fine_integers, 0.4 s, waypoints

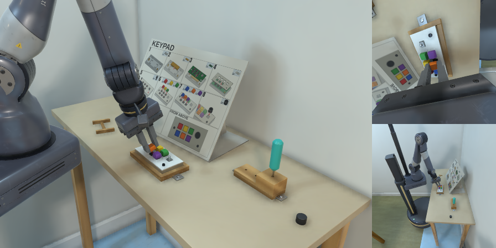R 293 -221 858, 29 -13 -95, -86 41 -32, 18. Camera -389 -670 1308, 81 40 -43, 45 -89 1
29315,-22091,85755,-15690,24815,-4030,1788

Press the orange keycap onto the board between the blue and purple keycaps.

29215,-22122,85650,-15688,24815,-4035,889
